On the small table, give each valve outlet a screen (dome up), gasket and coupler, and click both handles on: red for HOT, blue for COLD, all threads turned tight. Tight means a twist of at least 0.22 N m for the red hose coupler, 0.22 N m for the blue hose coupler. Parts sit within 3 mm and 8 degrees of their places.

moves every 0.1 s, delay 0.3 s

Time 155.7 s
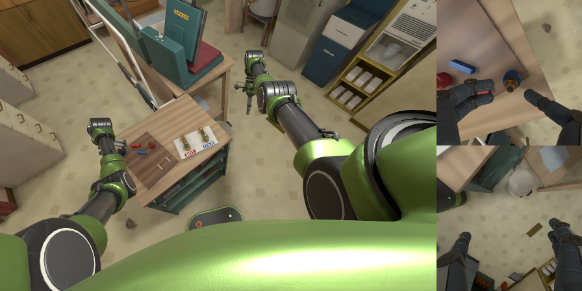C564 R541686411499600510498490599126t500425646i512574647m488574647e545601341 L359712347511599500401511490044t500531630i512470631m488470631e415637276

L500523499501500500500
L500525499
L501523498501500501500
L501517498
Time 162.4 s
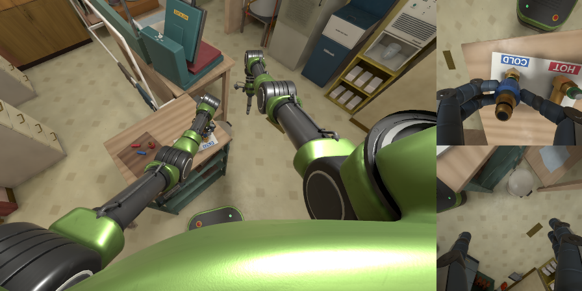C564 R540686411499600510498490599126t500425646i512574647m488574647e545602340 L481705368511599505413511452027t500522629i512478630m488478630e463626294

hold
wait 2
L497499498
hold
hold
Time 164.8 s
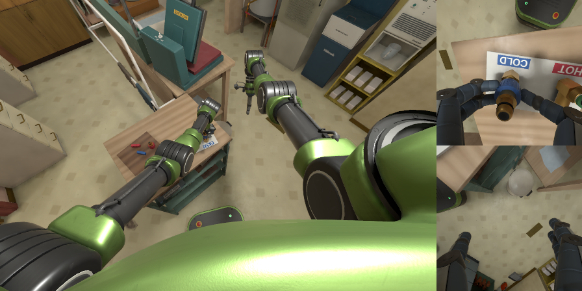C564 R540686411499600510498490599126t500425646i512574647m488574647e545602340 L480712368509600505413510452027t500522629i512478630m488478630e465621298

hold
hold
hold
L498502497500505500500t500490496
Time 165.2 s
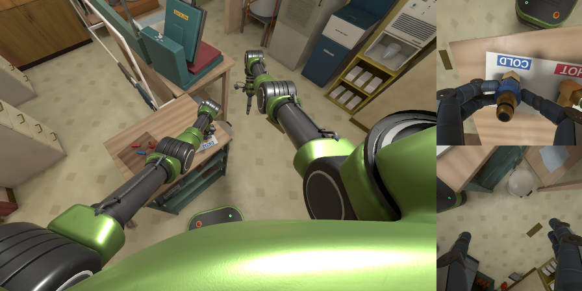C564 R540686411499599510498490599126t500425646i512574647m488574647e545601341 L480713369509599505413510452027t500522629i512478630m488479630e465620300

L498501497500511500500i500509496
L498501497500522500500
L498501497500534500500
L498500497500548500500
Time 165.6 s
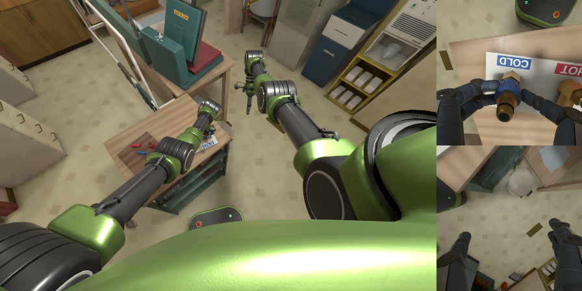C564 R540686411499600510498490599126t500425646i512574647m488574647e545601341 L480713369509599505411510456027t500522629i512478630m488479630e465621298

L499500497500560500500
L499500497500568501500
L499500497500573501500
L499500497501574501500
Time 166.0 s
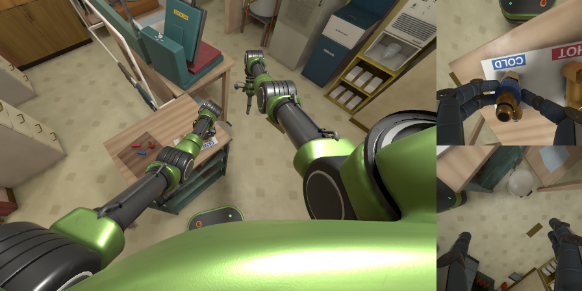C564 R540686411499600510498490599126t500425646i512574647m488574647e545601341 L480713368511599500401511498027t500522629i512478630m488479630e463628291

L499500497501575500500
L498500497501574500500
L498500497501572500500
L498500497502563500500
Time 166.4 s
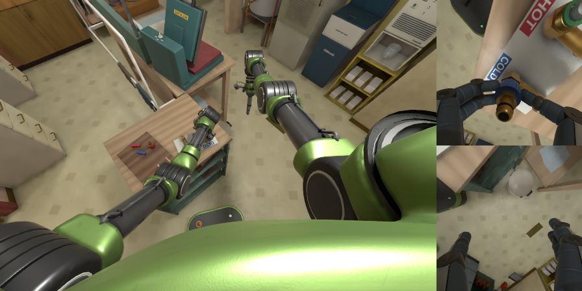C564 R541686411499600510498490599126t500425646i512574647m488574647e545601340 L480713368508599492429511569027t500522629i512478630m488479630e460637280

L498500497502551500500
L498500497502534500500
hold
hold
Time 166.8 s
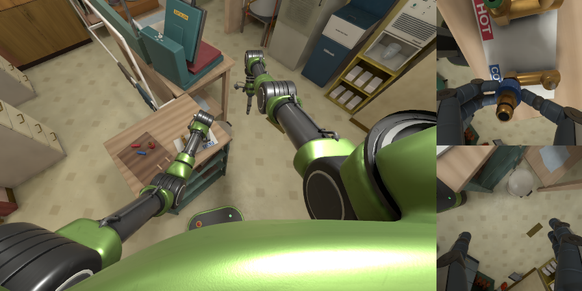C564 R540686411499600510498490599126t500425646i512574647m488574647e545602340 L480713368501599489491511599027t500523629i512479630m488479630e456641274

hold
hold
hold
L499499498
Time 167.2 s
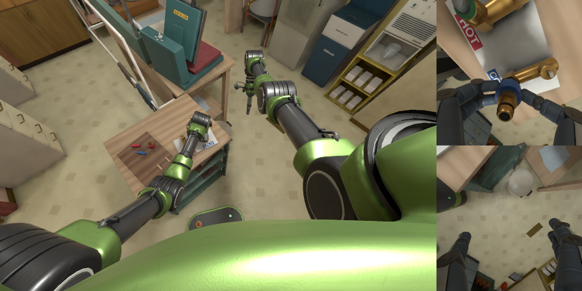C564 R540686411499600510498490599126t500425646i512574647m488574647e545601340 L480713368499600490507510599027t500523629i512479630m488479630e455642274

hold
hold
hold
L499499499
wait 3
L499499498i500508497
L498499498500499500500t500495498i500504499m500504499
L498500497500497500500t500501500i500501500m500500501
L498500497500496500500t500502500i500498500m500498500
L498500497500496500500t500503500i500497500m500497500
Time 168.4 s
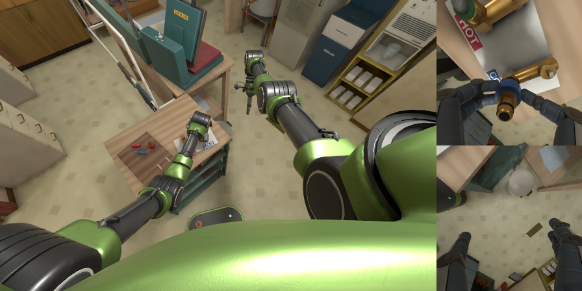C564 R540686411499600510498490599126t500425646i512574647m488574647e545601341 L480713368499600490507510599027t500523629i512478630m488479630e455641274

L498500497500496500500t500503500i500496500m500496500
L498500498500495500500m500497500
L499500498498492500500
L499500499497487500500
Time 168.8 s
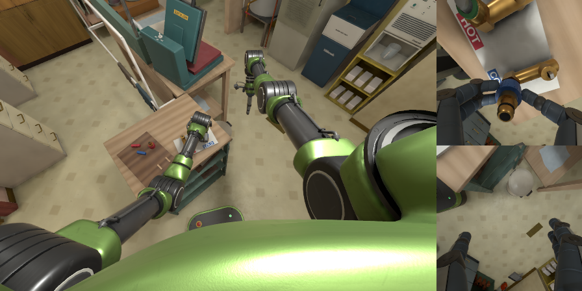C564 R540686411499600510498490599126t500425646i512574647m488574647e545601341 L480713368499600490503510599032t500526629i512476630m488477631e455642274

L500500499495477499500
L499500499495466499500
L499500498495453498500
L499500498495442498500
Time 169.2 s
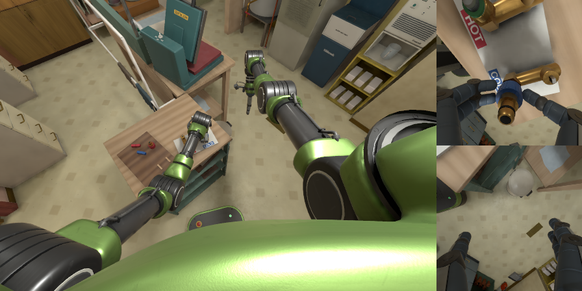C564 R541686411499600510498490599126t500425646i512574647m488574647e545601341 L480713368501599488493512599037t500528630i512474630m488474631e456640276

L499499499496436498500
L499499500498432498500
L499499499499431499500
L499499499500431500500m500499500
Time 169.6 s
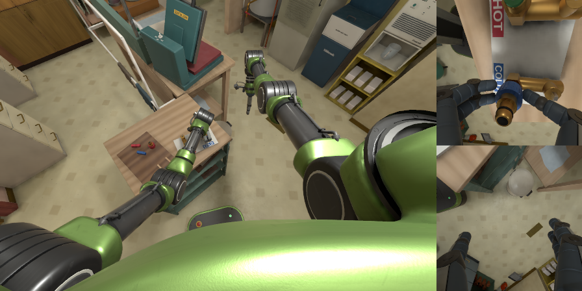C564 R540686411499600510498490599126t500425646i512574647m488574647e545601341 L480714367510598484446519582037t500528630i512474630m488474631e458637281

L498498499500431501500
L498499499500431501500i500499500
L498498499500431501500
L498499499500431500500
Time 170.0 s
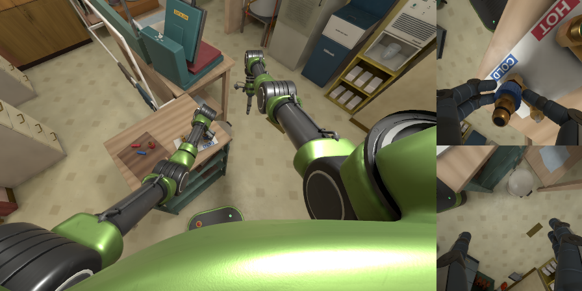C564 R540686411499600510498490599126t500425646i512574647m488574647e545601340 L481714367521598495405521523037t500528629i512474630m488474631e460632287

L498498498500431500500
L498498498500431500500
L498499497499431500500
L499499498499431500500
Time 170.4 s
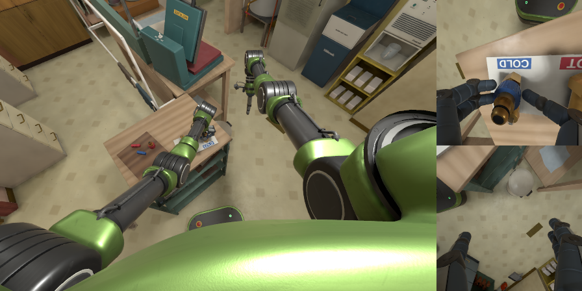C564 R540686411499600510498490599126t500425646i512574647m488574647e545601340 L480714368518598511415521452038t500528629i512473630m488473631e460628292

L499498498499431500500
L499498498499431500500
L498499497499431500500
L498499497499430500500
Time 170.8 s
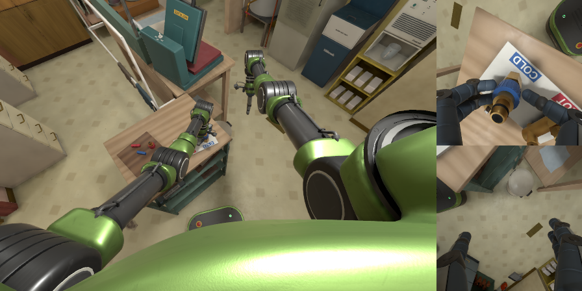C564 R540686411499600510498490599126t500425646i512574647m488574647e545602340 L480714368506598520472521407038t500528629i512473630m488473631e459626294

L499499497500430500500
L499498498500430499500
L499499497500431499500
L499499498500431499500
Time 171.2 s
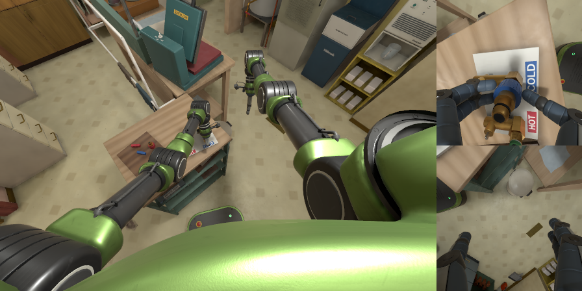C564 R540686411499600510498490599126t500425646i512574647m488574647e545602340 L480714368490598519544521413038t500528629i512473630m488473631e457628292

L500499498500431499500
L500499498500431499500
L500499498500431500500
L500499498500431500500
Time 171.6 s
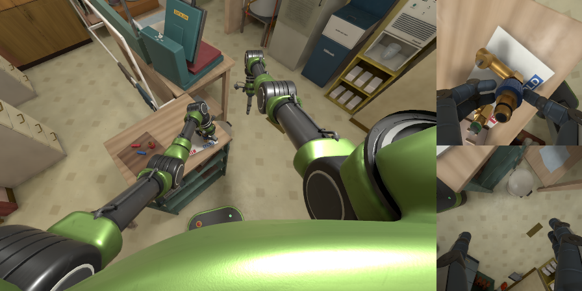C564 R540686411499600510498490599126t500425646i512574647m488574647e545601340 L479713368480598507592521467038t500528630i512473630m488473631e455633287

L500499499501431500500
L500499499501432499500
L500499499502440499500
L500499499501451499500
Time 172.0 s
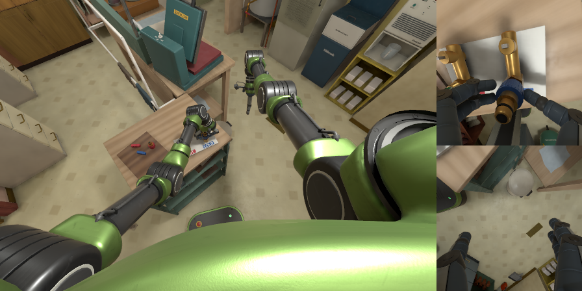C564 R540686411499600510498490599126t500425646i512574647m488574647e545601341 L479713368480598491589522539038t500528630i512473630m488473631e454636283

L500499499501468499500
L500499499
hold
hold
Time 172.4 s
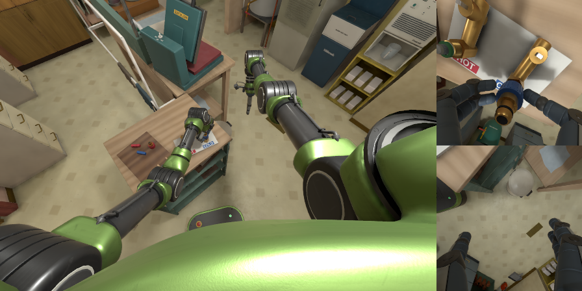C564 R540686411499600510498490599126t500425646i512574647m488574647e545601341 L480713367490598482549521585038t500528630i512473630m488473631e455638280

hold
hold
L500499498500501500500i500504500m500504500
L500500498500503500500i500505500m500505500
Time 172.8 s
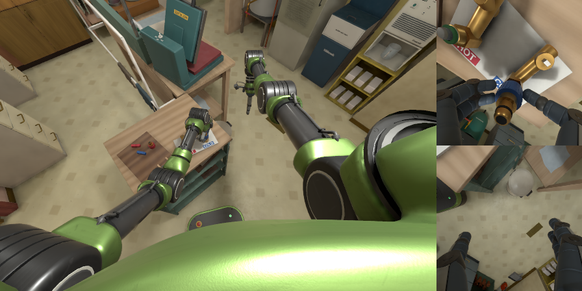C564 R540686411499600510498490599126t500425646i512574647m488574647e545601340 L480713368492598481541520589038t500528630i512473630m488473631e455638280

L500500499500504500500m500505500
L500500499500505500500i500505500m500505500
L500499499500505500500i500505500m500505500
L500499499500506500500m500505500
L500499499500509500500t500496498i500502499m500502499
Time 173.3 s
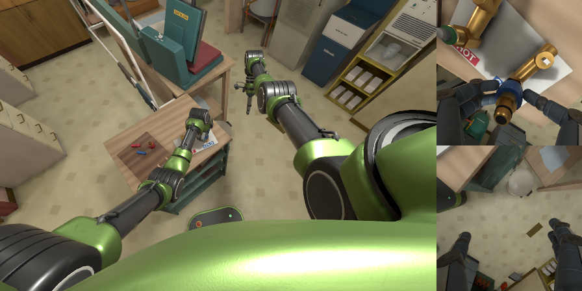C564 R540686411499600510498490599126t500425646i512574647m488574647e545601340 L480714368491598482544521588033t500528630i512478630m488478631e455638280

L500499499500513500500t500491496i500504497m500505497
L500499499500523500500t500488494i500507496m500507496
L500499499500534500500t500489495
L500499499500547500500t500491497
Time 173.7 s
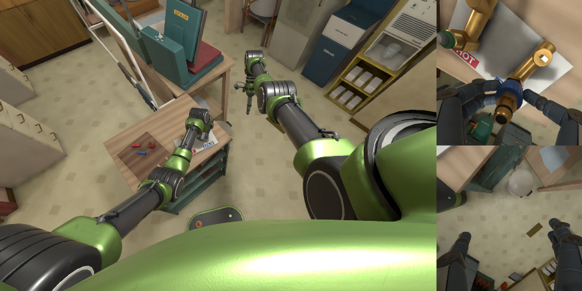C564 R541686411499600510498490599126t500425646i512574647m488574647e545601341 L480714368489598482551521583029t500526629i512480630m488481631e455638281

L500498498500558500500t500494498i500506498m500505498
L500498498500565499500
L500499498500568499500
L500499498500569499500t500492497i500507497m500506497
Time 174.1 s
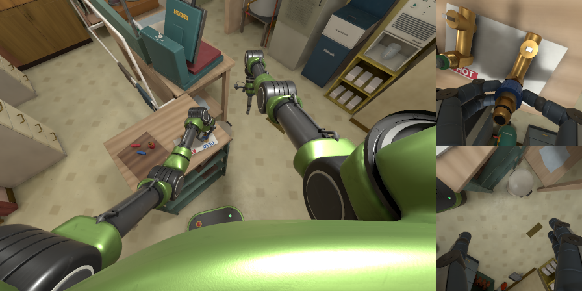C564 R541686411499600510498490599126t500425646i512574647m488574647e545601340 L480714367482598488582522553028t500525628i512480630m488481630e455637282

L500499498500570499500m500507497
L500499498500570499500
L500498498500570499500
L500498498499570499500
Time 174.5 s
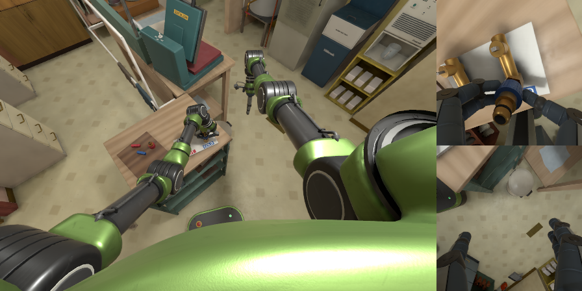C564 R541686411499600510498490599126t500425646i512574647m488574647e545602340 L480714368479598504596522483028t500525628i512480630m488481630e455633286

L500498497499570499500
L500498497499570500500
L500498497500570500500
L500498497500570500500t500491496i500509496m500508496
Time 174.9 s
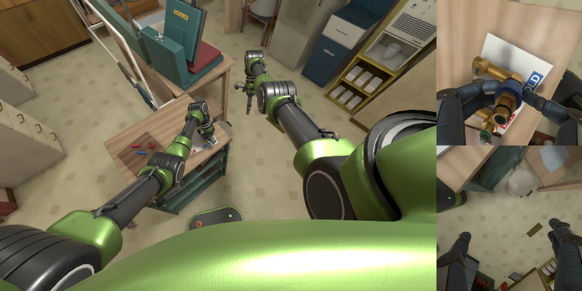C564 R540686411499600510498490599126t500425646i512574647m488574647e545602340 L480714368488598517557521421028t500525628i512480630m488481630e457629292

L499498497500569500500
L499498497499569500500
L499498497499570501500
L499498497500570501500
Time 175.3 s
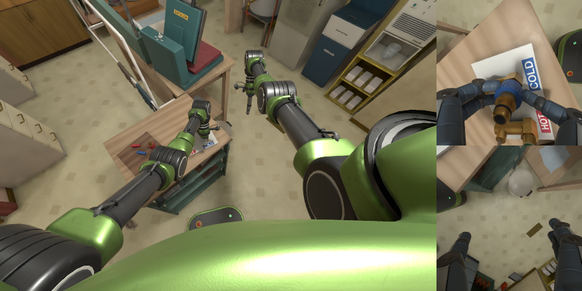C564 R540686411499600510498490599126t500425646i512574647m488574647e545602340 L480714368503598521487521403027t500524628i512480630m488481630e459626294

L499498497500570500500
L499498497500570500500
L498498497501570500500
L498498497501570500500
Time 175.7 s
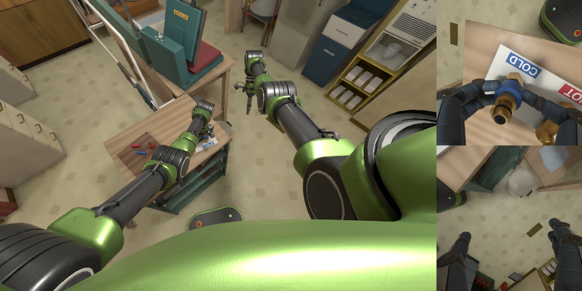C564 R540686411499600510498490599126t500425646i512574647m488574647e545602340 L481714368517598512424521439027t500524628i512480630m488481630e461627293

L498498498501570500500
L498498498501570500500
L498498498502570500500
L498498498502570500500
